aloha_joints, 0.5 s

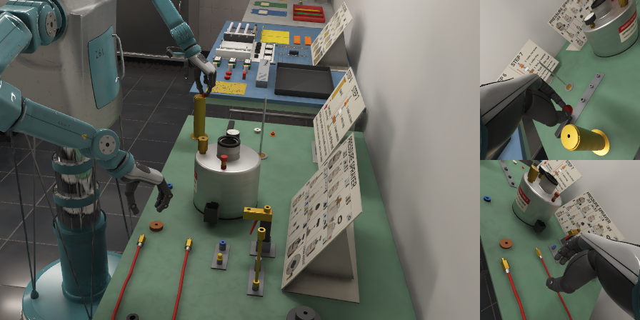R joints 4 87 -44 122 40 -21 30, 332 -346 179, 0 0 -100, 87 50 0, 40, tips 15 19 124, 24 74 125, 6 74 125. L joints -15 96 -25 119 30 -16 52, 355 390 204, 3 -1 -100, -94 35 -3, 3, tips 15 -33 124, 16 -58 125, 6 -45 65. Torso joints 394. Base. Camera 607 -1321 868, -5 88 -48, 99 10 6
[-0.267, 1.675, -0.429, 2.085, 0.522, -0.273, 0.910, 0.03, 0.015, -0.033, 0.124, 0.016, -0.058, 0.125, 0.006, -0.045, 0.065, 0.072, 1.527, -0.760, 2.130, 0.692, -0.367, 0.521, 0.42, 0.015, 0.019, 0.124, 0.024, 0.074, 0.125, 0.006, 0.074, 0.125, 0.394, 0.000, 0.000, 0.000]

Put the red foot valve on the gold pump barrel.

[-0.022, 1.785, -0.771, 2.036, 0.352, -0.097, 1.111, 0.00, 0.016, -0.041, 0.123, 0.017, -0.051, 0.123, 0.006, -0.045, 0.065, 0.073, 1.529, -0.761, 2.132, 0.690, -0.367, 0.524, 0.42, 0.015, 0.018, 0.124, 0.024, 0.074, 0.125, 0.006, 0.074, 0.125, 0.394, 0.000, 0.000, 0.000]
